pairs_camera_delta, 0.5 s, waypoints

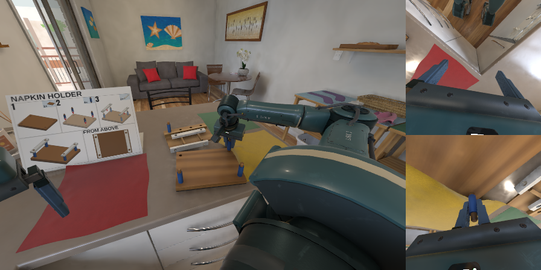R 117 39 637, 16 63 76, -89 -24 39, 17. L -269 143 200, 0 84 54, -65 41 -64, 110. Base. Head -49 33. Camera 1333, 0 -84 -54

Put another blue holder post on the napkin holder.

R: position x=+1 y=+22 z=+14 rotation rx=-0.1 ry=+0.0 rz=+0.0 grip=-16 | L: position x=+0 y=+0 z=+0 | base forward=+0 left=+0 turn_left=+0.0
